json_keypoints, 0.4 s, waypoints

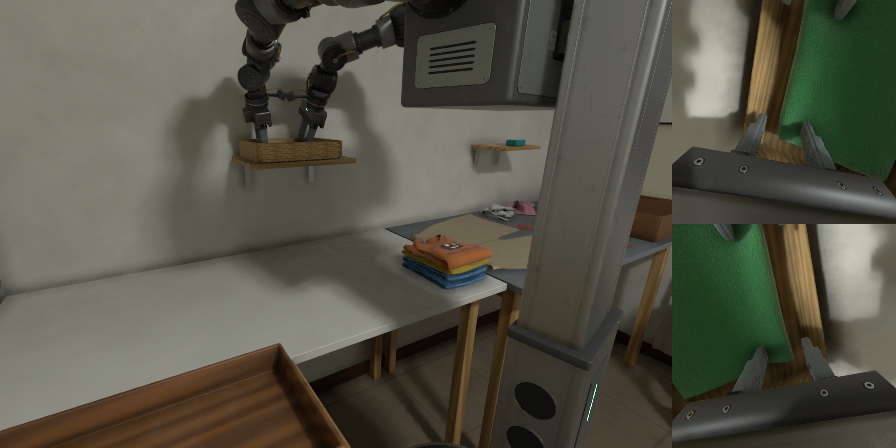R 739 -83 1159, 43 6 -90, 89 -21 41, 48. L 774 59 1160, 35 -26 -90, -89 22 -41, 48. Base. Camera -242 649 1234, 71 -64 -29, -67 -75 0
{"right": {"points": [687.7, -90.3, 1267.3, 708.7, -76.1, 1145.1, 769.4, -90.5, 1173.0]}, "left": {"points": [732.2, 91.0, 1268.2, 743.8, 66.7, 1146.5, 803.9, 52.2, 1173.9]}, "base": [0.0, 0.0, 0.000]}

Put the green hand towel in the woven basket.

{"right": {"points": [678.6, -88.6, 1291.7, 700.5, -74.1, 1169.3, 763.4, -89.1, 1199.6]}, "left": {"points": [722.6, 93.6, 1292.8, 735.0, 69.0, 1170.6, 798.1, 53.8, 1201.1]}, "base": [-0.1, 0.0, 0.000]}
